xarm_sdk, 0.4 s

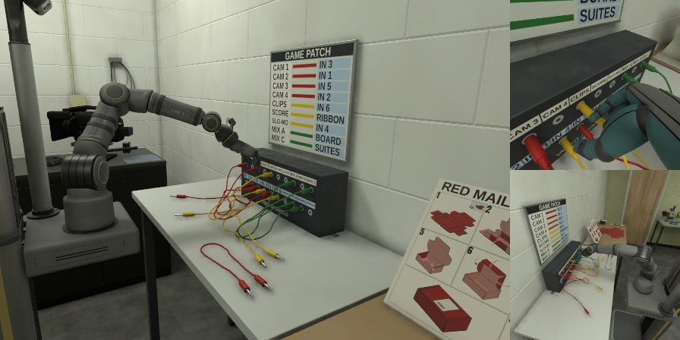R 607 -10 184, 49 34 -80, 42 -90 -13, 17, tips 13 19 105, 13 60 105, 5 36 62. Base. Camera -21 -1065 459, 50 83 -24, 86 -51 1
arm.set_servo_cartesian([607.5, -9.5, 183.9, -171.0, -36.0, 19.4])
arm.set_gripper_position(175)
arm.move_thumb(12.8, 18.9, 104.6)
arm.move_index(12.9, 60.1, 105.4)
arm.move_middle(5.3, 36.2, 61.7)
base.move(0.0, 0.0, 0.0)

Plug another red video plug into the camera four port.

arm.set_servo_cartesian([571.8, 46.7, 170.0, -169.7, -35.4, 46.0])
arm.move_thumb(12.3, 18.6, 104.1)
arm.move_index(12.9, 59.8, 105.4)
arm.move_middle(5.3, 36.3, 61.9)
base.move(0.0, -0.1, 0.0)
